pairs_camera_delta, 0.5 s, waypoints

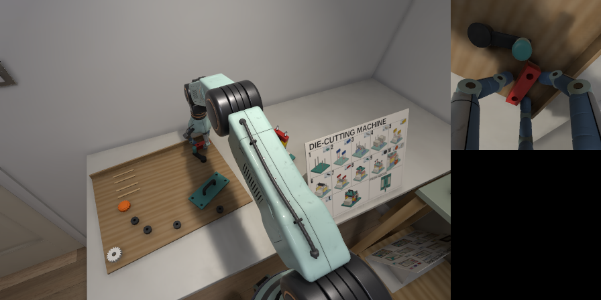R -102 -33 965, 0 67 74, -52 -63 57, 43, tips 0 -30 147, 25 15 147, -26 14 147. Base. Head -39 48. Camera 721, 0 -67 -74

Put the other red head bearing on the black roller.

position x=+0 y=-1 z=+0 rotation rx=+0.1 ry=+0.0 rz=+0.0 grip=-12 thumb thumb_x=+0 thumb_y=+7 thumb_z=+0 index index_x=-6 index_y=-4 index_z=+0 middle middle_x=+7 middle_y=-4 middle_z=+0 | base forward=+0 left=+0 turn_left=+0.0 | head pan=+0.1 tilt=+0.0
